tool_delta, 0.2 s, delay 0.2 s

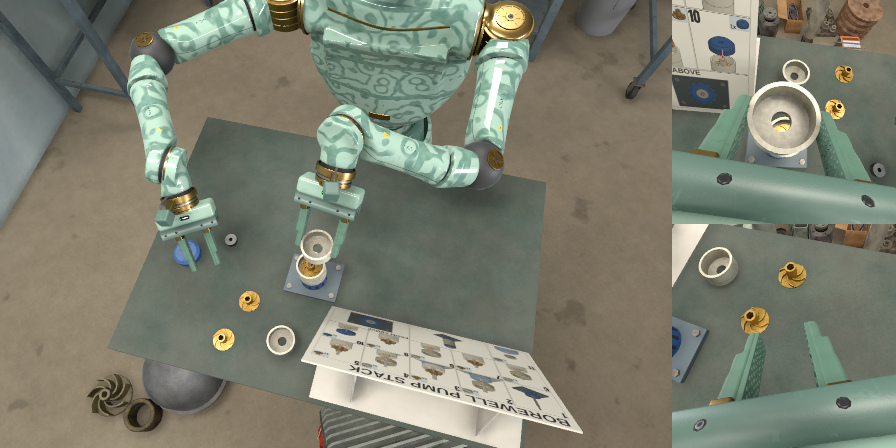R -300 890 307, 22 69 -69, -96 1 -29, 37. L -60 785 301, -26 69 -67, -93 0 36, 58. Base. Camera 1821, -3 92 40, 100 3 0

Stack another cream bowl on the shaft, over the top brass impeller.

R500500500 L502521506499501500490 B500500500
